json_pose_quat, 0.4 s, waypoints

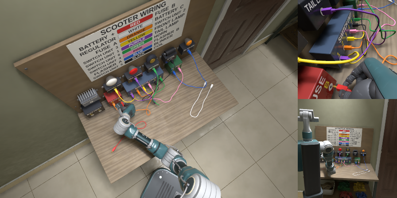R 578 -383 56, 72 -18 -67, -47 -84 -27, 1, tips 17 35 125, 16 57 126, 7 45 62, -10 43 56, -22 42 50. Base. Camera 264 -163 1127, 17 -29 -94, -87 -49 0
{"arm": {"position": [0.578, -0.383, 0.056], "rotation": [0.025, -0.870, 0.281, -0.404], "gripper": 0.001, "thumb": [0.017, 0.035, 0.125], "index": [0.016, 0.057, 0.126], "middle": [0.007, 0.045, 0.062], "ring": [-0.010, 0.043, 0.056], "little": [-0.022, 0.042, 0.050]}, "base": [0.000, 0.000, 0.000]}

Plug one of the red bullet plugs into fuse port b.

{"arm": {"position": [0.581, -0.383, 0.056], "rotation": [0.026, -0.871, 0.278, -0.404], "gripper": 0.000, "thumb": [0.019, 0.048, 0.120], "index": [0.018, 0.043, 0.121], "middle": [0.007, 0.045, 0.063], "ring": [-0.011, 0.043, 0.055]}}
